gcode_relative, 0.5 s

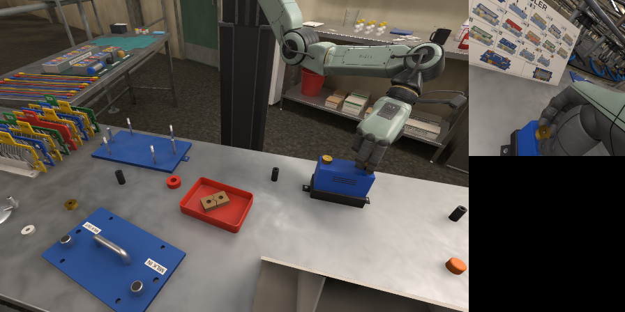R 541 441 128, 0 -1 -100, 79 -62 1, 12, tips 14 40 148, 31 73 150, 8 68 149, -14 52 67. Camera 1079 192 518, -77 -16 -62, -21 98 2

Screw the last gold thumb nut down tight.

G91 G1 X0.0 Y0.3 Z0.0 A0.0 B0.0 C0.0 S18.0
M100 (thumb) -12.6 -25.7 7.6
M100 (index) 3.5 15.5 4.2
M100 (middle) 0.3 12.4 4.5
